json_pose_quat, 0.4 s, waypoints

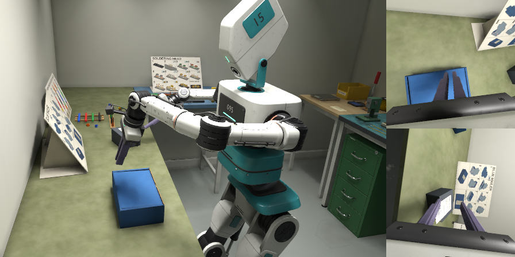R 349 -541 950, 87 10 -48, 49 -5 87, 62. L 553 -44 999, 23 -27 -93, -6 -96 27, 13. Base. Camera 732 1060 1564, -36 -86 -36, -93 36 6
{"right": {"position": [0.349, -0.541, 0.950], "rotation": [0.317, 0.604, 0.614, 0.398], "gripper": 0.062}, "left": {"position": [0.553, -0.044, 0.999], "rotation": [0.136, 0.983, -0.013, 0.118], "gripper": 0.013}, "base": [0.000, 0.000, 0.000]}

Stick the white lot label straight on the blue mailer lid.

{"right": {"position": [0.295, -0.610, 0.933], "rotation": [0.348, 0.496, 0.653, 0.455]}, "left": {"rotation": [0.136, 0.984, -0.013, 0.119]}}
